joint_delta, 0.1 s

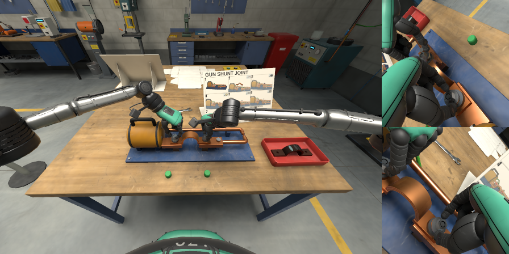R joints 88 44 -100 114 48 -61 66, 479 -67 101, -1 -1 -100, 96 28 -1, 12, tips 14 28 124, 16 65 125, 7 45 64, -10 42 57, -22 41 52. L joints 81 39 -88 84 115 -67 -66, 477 75 103, -1 1 -100, 21 98 1, 12, tips 15 -29 124, 15 -66 125, 7 -45 63, -10 -42 57, -22 -41 51. Torso joints 333. Base. Head 0 42. Camera 103 0 521, 71 0 -70, 0 -100 0

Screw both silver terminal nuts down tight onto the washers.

R540534458460677674161502t500499500i499502500m500499505r500499505l500498505 L528574448626398664789502t500502500i500498500m500501506r500502505l501501503
